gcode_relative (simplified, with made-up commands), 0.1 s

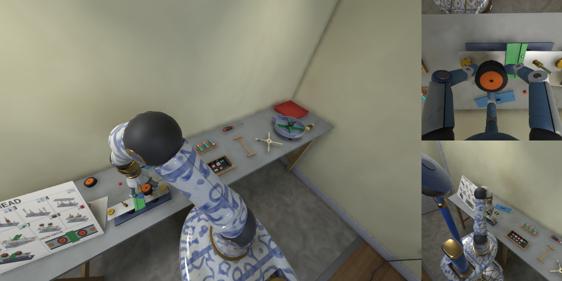R 409 247 148, 0 1 -100, 51 86 0, 52, tips 0 -35 146, 29 17 146, -30 17 146. Base. Camera 10 113 802, 59 -32 -74, -48 -88 0

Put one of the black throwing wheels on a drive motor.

G91 G1 X0.3 Y0.6 Z-3.3 A0.0 B0.0 C0.0 S37.3
